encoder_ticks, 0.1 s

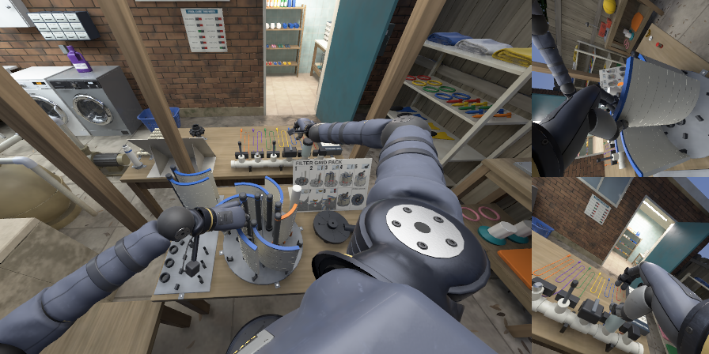R joints 81 74 -112 67 1 -21 115, 614 -682 1093, 45 -21 -87, 70 -52 49, 34, tips 15 22 124, 23 72 126, 6 72 125, -10 40 66, -21 39 59. L joints 60 13 -83 104 64 -47 -44, 397 -171 1076, 39 -31 -87, 52 85 -7, 5, tips 15 -35 123, 23 -54 125, 6 -55 125, -10 -43 56, -22 -41 51. Torso joints 879. Base. Head -40 46. Camera 112 -52 1591, 53 -45 -72, -64 -77 0
2974,2888,775,2810,2062,1811,3354,34,15,22,124,23,72,126,6,72,125,-10,40,66,-21,39,59,2736,2196,1103,3230,2781,1512,1547,5,15,-35,123,23,-54,125,6,-55,125,-10,-43,56,-22,-41,51,879,0,0,2048,1593,2572

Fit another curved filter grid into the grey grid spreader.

2974,2889,775,2811,2062,1811,3354,34,15,23,124,24,72,126,6,71,125,-10,40,65,-22,39,58,2687,2196,1073,3184,2758,1564,1503,0,23,-85,88,17,-25,108,3,-25,102,-10,-42,56,-21,-41,51,879,0,0,2048,1593,2572
